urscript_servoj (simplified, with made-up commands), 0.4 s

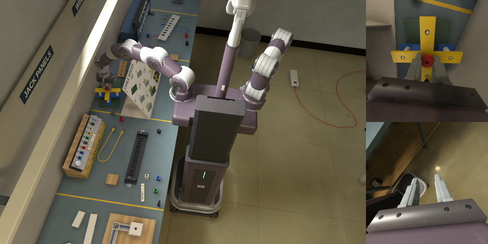R joints 26 0 62 119 108 30 -1, 305 -186 193, 34 37 -87, 73 -68 -1, 36. L joints 71 64 19 56 0 41 -71, 232 672 108, 1 0 -100, 1 100 0, 27. Torso joints 853. Base. Camera -970 136 1553, 57 2 -82, 11 -99 6
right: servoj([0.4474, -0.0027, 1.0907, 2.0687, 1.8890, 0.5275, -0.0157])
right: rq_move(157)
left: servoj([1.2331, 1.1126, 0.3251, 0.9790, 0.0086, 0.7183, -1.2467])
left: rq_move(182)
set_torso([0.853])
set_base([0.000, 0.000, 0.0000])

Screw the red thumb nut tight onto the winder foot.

right: servoj([0.4466, -0.0035, 1.0911, 2.0690, 1.8899, 0.5274, -0.0157])
left: servoj([1.2298, 1.1110, 0.3284, 0.9804, -0.0090, 0.7144, -1.9383])
left: rq_move(155)
set_base([0.000, 0.000, 0.0002])
